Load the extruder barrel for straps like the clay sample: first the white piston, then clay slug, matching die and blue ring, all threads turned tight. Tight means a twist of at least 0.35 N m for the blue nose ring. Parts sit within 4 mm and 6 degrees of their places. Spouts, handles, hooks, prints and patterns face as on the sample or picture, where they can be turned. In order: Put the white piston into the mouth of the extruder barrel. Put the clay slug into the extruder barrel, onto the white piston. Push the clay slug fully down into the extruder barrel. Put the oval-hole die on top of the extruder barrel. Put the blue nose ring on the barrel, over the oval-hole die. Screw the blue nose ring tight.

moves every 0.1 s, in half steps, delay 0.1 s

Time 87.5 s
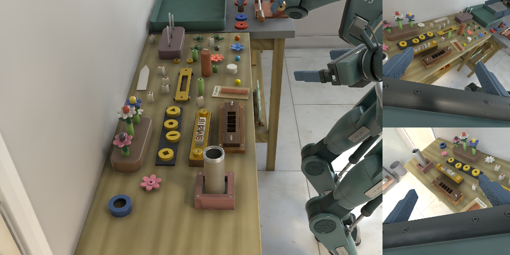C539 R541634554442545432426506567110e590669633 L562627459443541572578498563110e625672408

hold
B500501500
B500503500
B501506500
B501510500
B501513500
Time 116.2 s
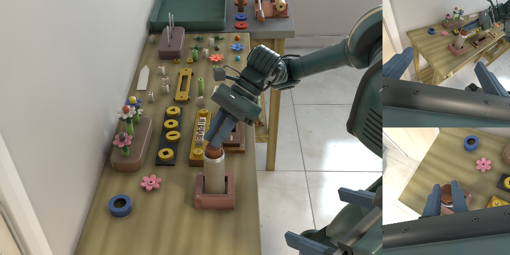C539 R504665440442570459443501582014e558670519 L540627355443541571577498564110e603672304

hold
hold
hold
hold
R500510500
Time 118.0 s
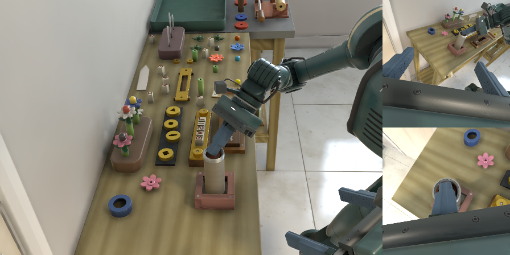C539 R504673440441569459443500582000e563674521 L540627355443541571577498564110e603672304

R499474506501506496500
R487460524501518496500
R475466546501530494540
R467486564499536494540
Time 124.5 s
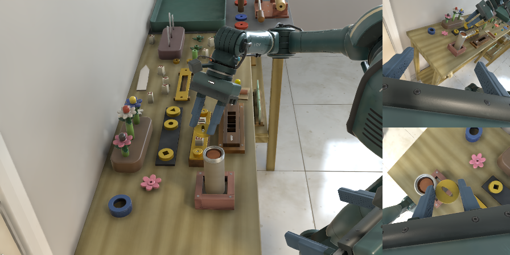C539 R499666451465582454421500561042e557652532 L540627355443541571577498564110e603672304

hold
hold
R508504483
R514508466
R521510453
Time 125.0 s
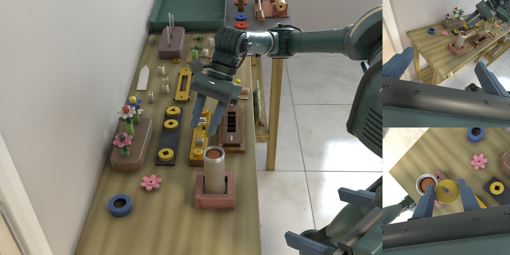C539 R500666450465582454420500560042e557652531 L540627355443541571577498564110e603672304

R521512451
R517514463
R511516478
R504518491
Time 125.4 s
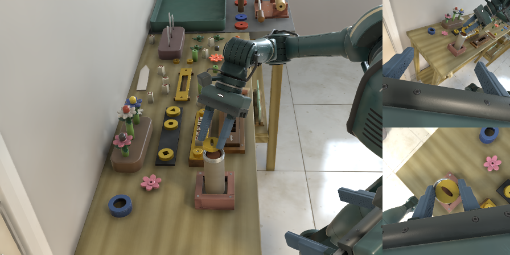C539 R504668440465582454420500561042e554655527 L540628355443541571577498564110e603672304

R501518496
R500512500
hold
hold
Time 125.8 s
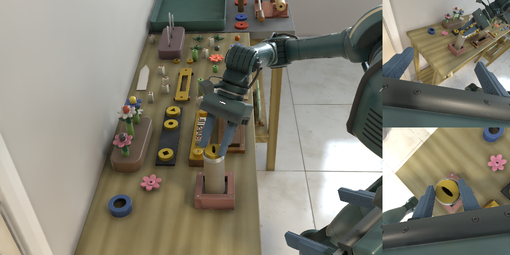C539 R505671439465582454420500561042e554656526 L540627355443541571577498564110e603672304

R500502502502500500511
hold
hold
R500498500
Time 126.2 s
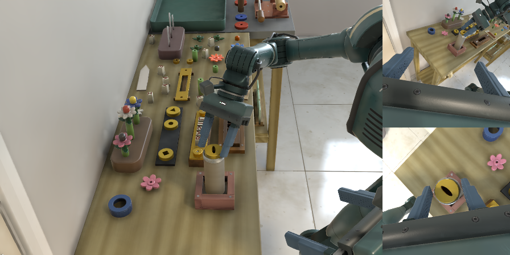C539 R505672439465582454420500560053e554656526 L540628355443541571577498564110e603672304

hold
hold
hold
R496480499498500500519
R488464497498502502500
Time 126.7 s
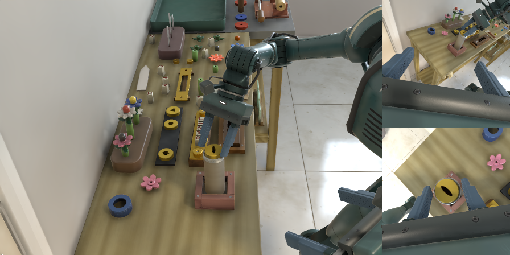C539 R505672439465582454420499561053e554656526 L540627355443541571577498564110e603672304

R459472493497506503500
R425492489497508503500
R406514489495510505500
R404528491495510505500
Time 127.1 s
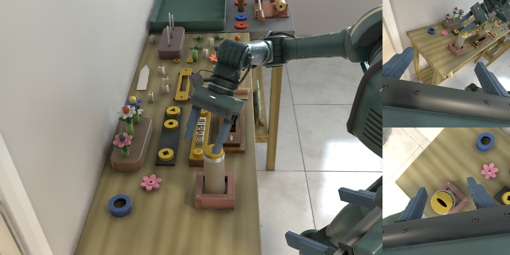C539 R496667437462580454423500563072e550654522 L540627355443541571577498564110e603672304

R406540491497510505500
R406544489496510507500
R408550490494512507500
R412552492494512507500
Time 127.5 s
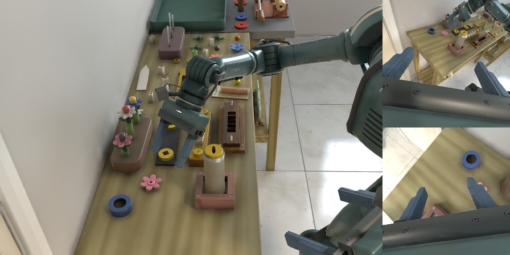C539 R475674435456577454427499569072e546656514 L540627355443541571577498564110e603672304

R413554493494510507500
R414556491494510507500
R420558492496512507500
R431556495496510507500
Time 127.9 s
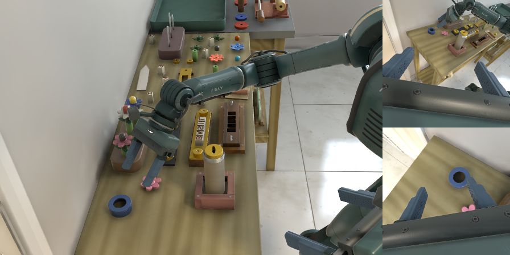C539 R457686432450574455433500574072e542658503 L540627355443541571577498564110e603672304

R452548495497508505500
R472536498497506503500
R488520499
hold
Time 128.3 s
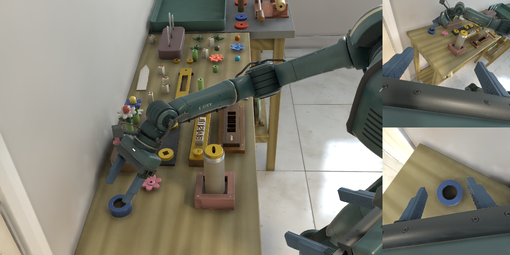C539 R446696430445571456438500578072e540659493 L540628355443541571577498564110e603672304

hold
hold
R498514498
R499526496
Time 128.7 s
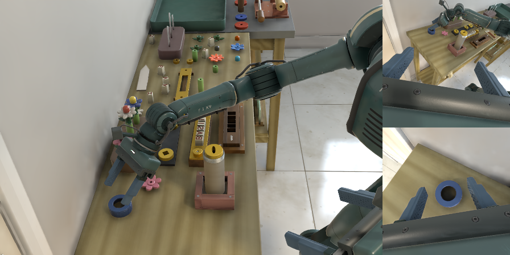C539 R445697430445571456438500578072e540659493 L540627355443541571577498564110e603672304

R501534496
R500532498
R500530500
R500524500
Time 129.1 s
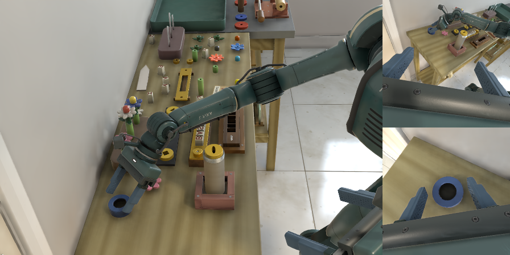C539 R445704430445571456438500578072e541661491 L540627355443541571577498564110e603672304

R500516500
hold
hold
hold
R498500502500500500483
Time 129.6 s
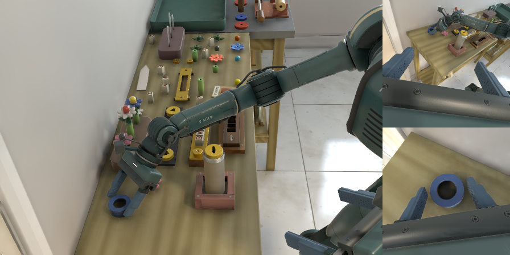C539 R445707429445571456438500578072e541662490 L540627355443541571577498564110e603672304

R498502502
hold
hold
hold
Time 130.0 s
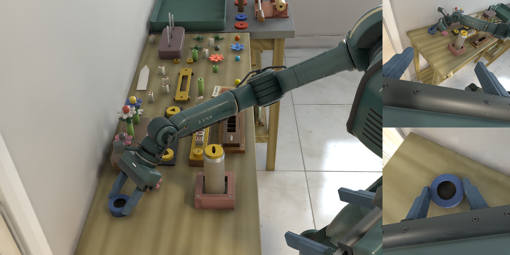C539 R445707430445571456438500578057e541662489 L540627355443541571577498564110e603672304

hold
R500502500500500500497
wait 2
R502480498
R508456500
R522432501500502500500
R541422499
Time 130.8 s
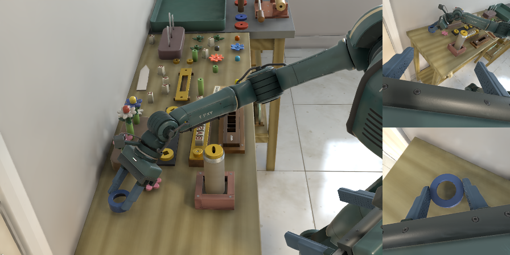C539 R446701430445571456438500578057e541661492 L540628355443541571577498564110e603672304

R557420501500502500500
R569424501500502500500
R577430503500502500500
R581434504500502500500
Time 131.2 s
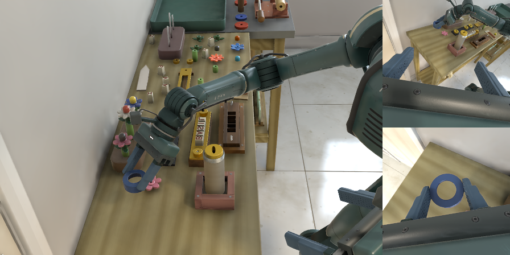C539 R459684431443571457440500580057e543660503 L540627355443541571577498564110e603672304

R585440503500502498500
R589444504500502498500
R589446504
R591450504498502498500
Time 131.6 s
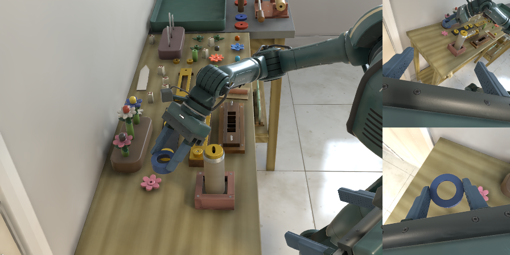C539 R478671432442571459441499581057e547658513 L540627355443541571577498564110e603672304

R591456504
R585466503500502500500
R567482503
R545496502
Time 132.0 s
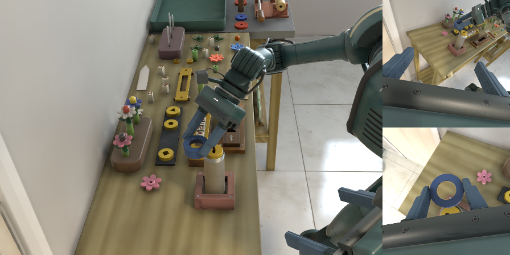C539 R497662434441570459443500582057e550657519 L540627355443541571577498564110e603672304

R522502501500500498500
hold
hold
hold
R510506512500500500496
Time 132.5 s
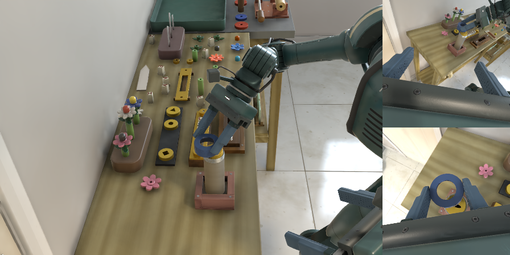C539 R501662434442571460443500582057e551657521 L540627355443541571577498564110e603672304

R521514525498500500509
R521518525
R513520515
R505522507
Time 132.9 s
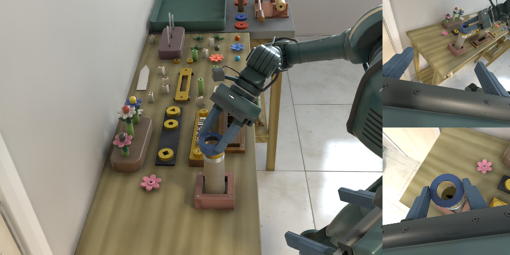C539 R504665438442570459443501582057e555659525 L540627355443541571577498564110e603672304

R502522502
R502522502
R500518500
R500510500
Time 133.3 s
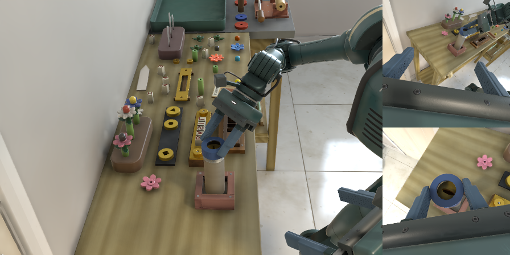C539 R505669439442570459443501582057e558661527 L540627355443541571577498564110e603672304

R500504500500500500509
hold
R500500500
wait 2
R500500500500500498514
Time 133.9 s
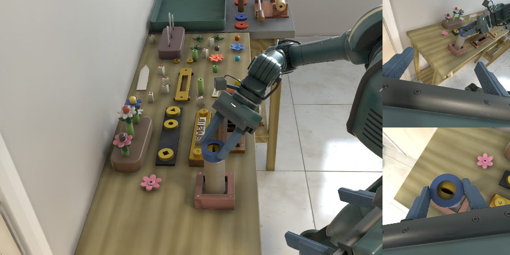C539 R505671439442570459443500582057e558662527 L540627355443541571577498564110e603672304

R500502500503500495500
R500504498509494488500
R500506498515488479500
R502504500520484476500
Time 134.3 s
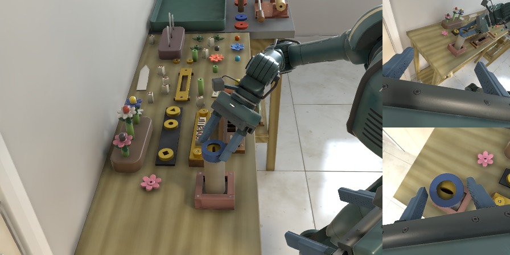C539 R505671439446574461442500581071e556661526 L540627355443541571577498564110e603672304

R502502500520484474500
R502500500522484474500
R504500501522484474500
R504502501522484474500
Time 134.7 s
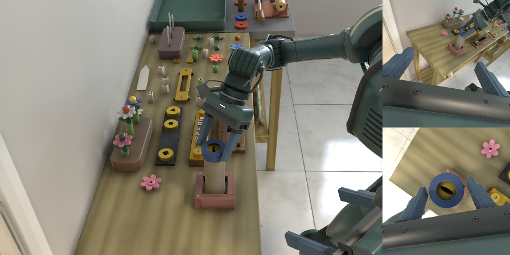C539 R505672439466589469432500573071e549654520 L540627355443541571577498564110e603672304

R503502503524484475500
R502500502526484477500e467458464
R502500502526486477500e468436470
R502500502527486479500e473428475
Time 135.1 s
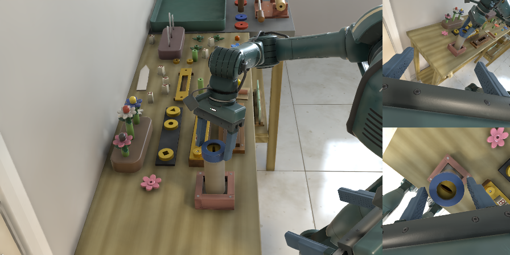C539 R506673439486598483423500564071e542647513 L540628355443541571577498564110e603672304

R501498504525480481500e476430470
R500498502517450489500e487436485
R500498502507418497500
R500500502500402500500
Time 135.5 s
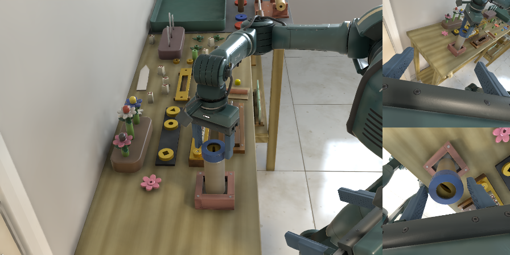C539 R506673440500600500411500545071e537632507 L540627355443541571577498564110e603672304

R500500500498398500500
R500500500500398500500
R500500500500398500500
R500500500500398500500
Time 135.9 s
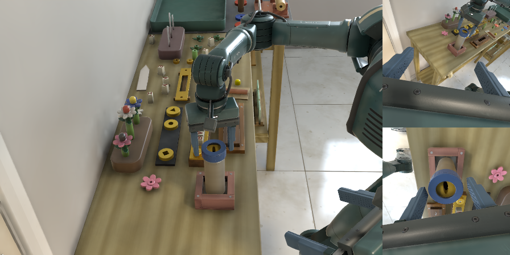C539 R506673440500600500404500473071e537630508 L540628355443541571577498564110e603672304

R500500500500400500500
R500500500500400500500
R500500500500398500500
R500500500500398500500
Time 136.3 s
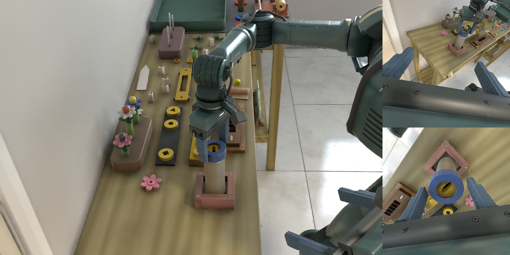C539 R506673440500600500449500414071e537629508 L540627355443541571577498564110e603672304

R500500500500398500500
R500500500500400500500
R500500500500400500500
R500500500500398500500
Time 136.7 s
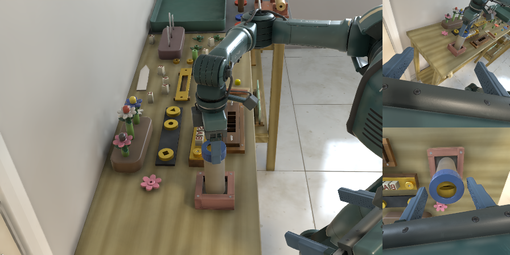C539 R506673440500600500522500403071e537629508 L540627355443541571577498564110e603672304

R500500500500406500500
R500500500500442500500
R500500500500478500500
hold
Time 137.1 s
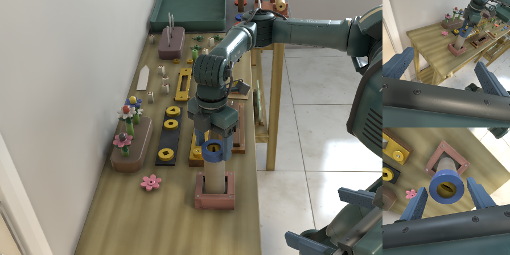C539 R506673440500600500575500434071e537629508 L540627355443541571577498564110e603672304

hold
R500502498
R501504496500500500484
R501502496500496500500
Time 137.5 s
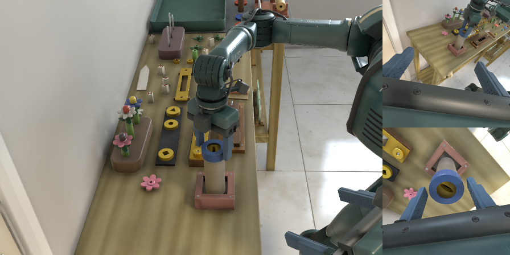C539 R506673440500600500577500436071e537629508 L540627355443541571577498564110e603672304

R500500500500494500500
R500500500
R500500500500498500496
hold
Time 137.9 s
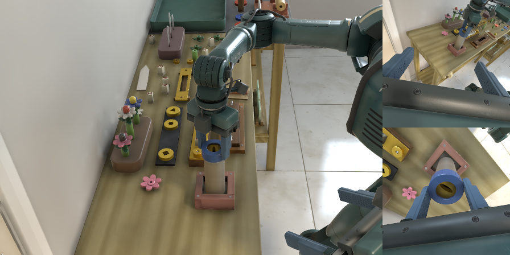C539 R506673440500600500578500438057e537629508 L540627355443541571577498564110e603672304

hold
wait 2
R500500500500546500500
R500500500500592500500
R502500498500608500500
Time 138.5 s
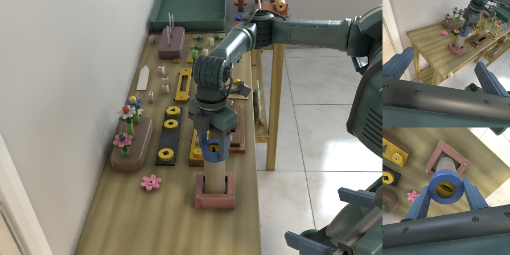C539 R506673440500600500562500422057e537629508 L540627355443541571577498564110e603672304

R502500498500608500500
R500500498500610500500
R500500498498610500500
R500500498498608500500
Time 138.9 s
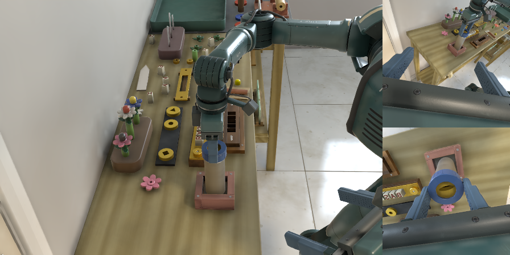C539 R506673440500600500485500401057e537629508 L540627355443541571577498564110e603672304

R500502498498610500500
R500500498498610500500
R500500498498610500500
R500502498498610500500
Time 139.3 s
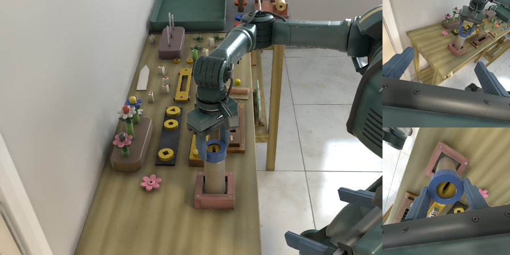C539 R506674440500600501418500443057e537629507 L540627355443541571577498564110e603672304

R500502498498610500500
R500502498498610500500
R500502498500610500500
R500502498500610500500
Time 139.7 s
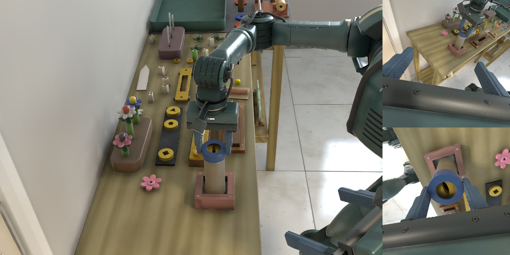C539 R506674440500600500402500522057e537630507 L540627355443541571577498564110e603672304

R500502498498610500500
R500502500498610500500
R498502500498610500500
R498500498498610500500e501494504
